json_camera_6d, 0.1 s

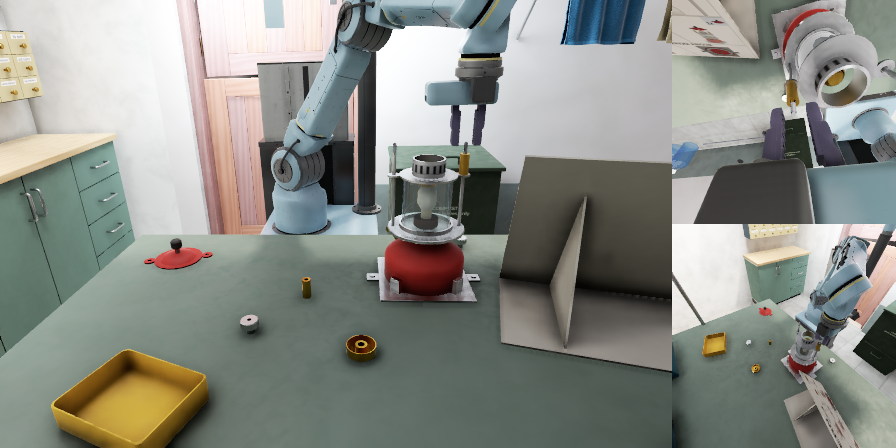R 219 -139 693, 3 92 38, -100 1 7, 23. Base. Camera 405, -3 -92 -39
{"arm": {"position": [0.219, -0.139, 0.693], "rotation": [-0.062, 0.385, -0.921, -0.998, 0.007, 0.070], "gripper": 0.023}, "base": [0.000, 0.000, 0.000]}

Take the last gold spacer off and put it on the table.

{"arm": {"position": [0.220, -0.117, 0.701], "rotation": [-0.061, 0.385, -0.921, -0.998, 0.007, 0.070], "gripper": 0.023}, "base": [0.000, 0.000, 0.000]}
